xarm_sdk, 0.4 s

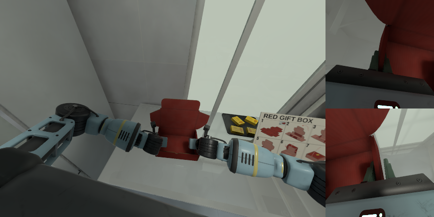R 509 -82 34, 61 8 -79, 14 -99 0, 24. L 477 138 29, 62 9 -78, 14 -99 -1, 9. Base. Head 14 40. Camera 116 20 595, 74 19 -65, 24 -97 0
right.set_servo_cartesian([508.5, -81.6, 33.8, 179.8, -38.1, 8.0])
right.set_gripper_position(182)
left.set_servo_cartesian([476.6, 138.5, 29.4, -179.6, -38.6, 7.6])
left.set_gripper_position(68)
base.move(0.0, 0.0, 0.0)
head.move(14.1, 40.4)

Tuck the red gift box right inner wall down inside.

right.set_servo_cartesian([505.9, -82.3, 38.8, 180.0, -37.2, 7.8])
left.set_servo_cartesian([475.9, 139.4, 18.5, -179.5, -38.6, 7.5])
left.set_gripper_position(0)
